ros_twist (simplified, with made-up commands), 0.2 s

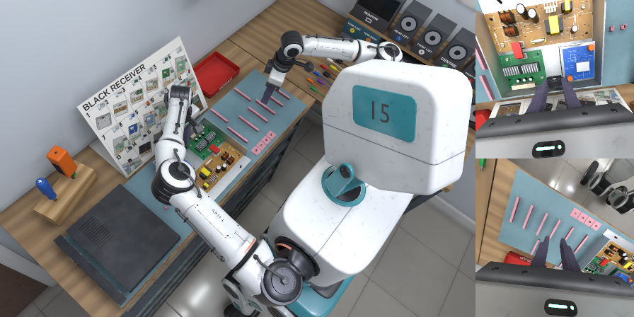R 456 -306 144, 8 4 -100, -38 92 0, 28. L 558 23 68, 0 0 -100, -4 100 0, 35. Base. Camera 108 455 1109, 23 -44 -87, -75 -65 14

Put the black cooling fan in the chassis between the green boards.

right_twist: {linear: {x: 0.000, y: 0.000, z: 0.000}, angular: {x: 0.00, y: 0.00, z: 0.00}}
right_gripper: {position: 0.028}
left_twist: {linear: {x: 0.000, y: 0.000, z: 0.000}, angular: {x: 0.00, y: 0.00, z: 0.00}}
left_gripper: {position: 0.050}
cmd_vel: {linear: {x: 0.000, y: 0.000}, angular: {z: 0.00}}
